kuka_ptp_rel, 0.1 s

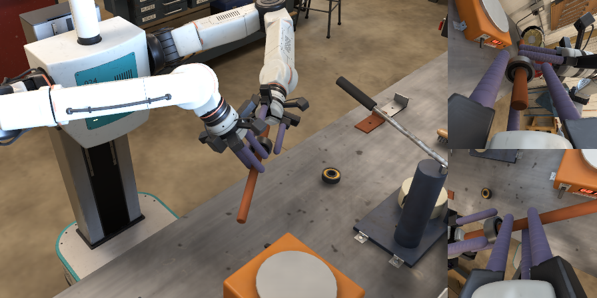R joints 122 25 76 91 90 67 -14, 671 67 199, 37 42 -83, 85 -51 12, 31. L joints -61 110 -116 121 145 12 26, 633 114 206, 55 -82 -18, -6 -25 97, 66. Torso joints 632. Camera 1205 -501 865, -59 51 -63, 66 75 -1

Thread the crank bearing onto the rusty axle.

R: GRIP(0.0)
L: GRIP(71.1)
